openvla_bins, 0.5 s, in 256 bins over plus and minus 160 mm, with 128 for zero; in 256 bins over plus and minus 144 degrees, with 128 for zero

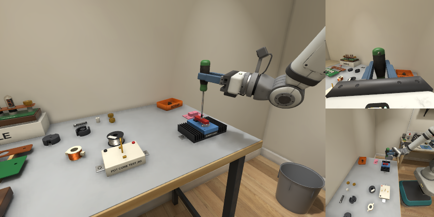R 138 -110 507, -81 -29 50, 58 -31 76, 33. Base. Camera 1107, -3 -94 -35

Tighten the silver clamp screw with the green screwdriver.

128 128 128 128 142 133 1 128 128 128
